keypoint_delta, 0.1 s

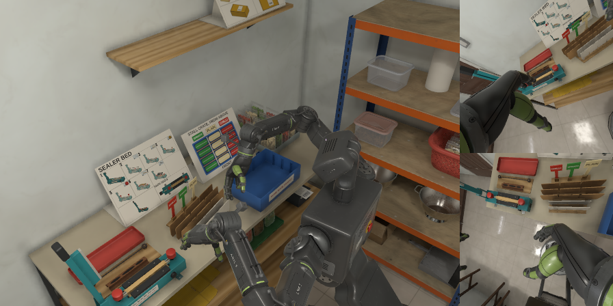R -14 1008 1103, 5 52 -86, -55 73 41, 74, tips 15 2 124, 24 89 126, 6 93 125, -10 40 67, -21 39 60. L -114 1018 851, 0 100 0, 82 0 -58, 96, tips 15 12 123, 21 -106 124, 4 -106 125, -13 -107 122, -28 -104 102. Base. Camera 1361, -2 60 80, 100 4 0

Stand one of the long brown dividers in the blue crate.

R477516522494552524511507517t500513500i500489500m500488500r500500500l501500500 L502500499501500499501501499 B500500500
